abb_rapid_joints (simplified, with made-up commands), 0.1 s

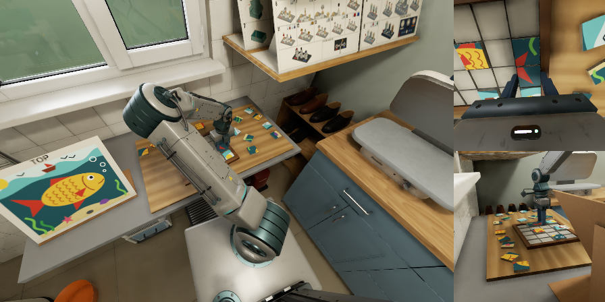R joints -40 52 -61 117 61 52 -66, 506 -43 879, 0 0 -100, 19 -98 0, 47. Torso joints 534. Camera -6 124 1538, 57 -21 -79, -35 -94 0
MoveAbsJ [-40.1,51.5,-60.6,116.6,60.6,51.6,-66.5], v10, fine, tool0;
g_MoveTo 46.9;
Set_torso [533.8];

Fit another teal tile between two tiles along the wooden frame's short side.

MoveAbsJ [-40.1,51.6,-60.5,116.6,60.7,51.5,-66.5], v10, fine, tool0;
g_MoveTo 56.9;
